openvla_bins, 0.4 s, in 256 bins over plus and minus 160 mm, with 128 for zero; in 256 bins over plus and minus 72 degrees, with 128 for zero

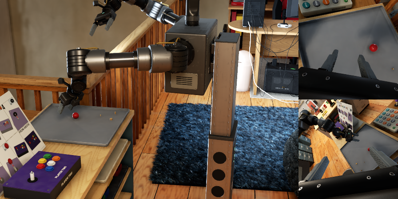R -261 -358 2308, -30 80 -52, -75 14 65, 110. L -410 48 2170, -42 63 66, 67 -27 69, 54. Camera 1784, 0 -93 -36

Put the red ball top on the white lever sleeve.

128 128 128 128 128 128 255 142 108 199 128 143 134 125
